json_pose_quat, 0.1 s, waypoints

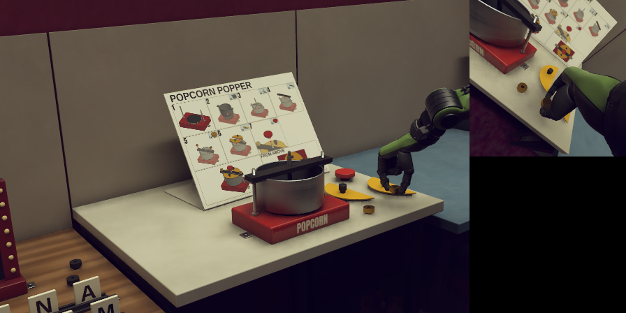R 423 -439 51, 1 -1 -100, 70 -71 1, 12, tips 15 28 124, 15 65 125, 6 44 67, -10 41 60. Base. Camera 702 892 528, 6 -96 -28, -100 -5 -5
{"arm": {"position": [0.423, -0.439, 0.051], "rotation": [0.005, 0.924, 0.381, 0.001], "gripper": 0.012, "thumb": [0.015, 0.028, 0.124], "index": [0.015, 0.065, 0.125], "middle": [0.006, 0.044, 0.067], "ring": [-0.010, 0.041, 0.060]}, "base": [0.000, 0.000, 0.000]}

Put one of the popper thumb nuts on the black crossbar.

{"arm": {"position": [0.433, -0.440, 0.071], "rotation": [0.007, 0.930, 0.368, -0.002], "gripper": 0.000, "thumb": [0.015, 0.032, 0.123], "index": [0.015, 0.061, 0.124], "middle": [0.006, 0.044, 0.068], "ring": [-0.010, 0.040, 0.061]}}
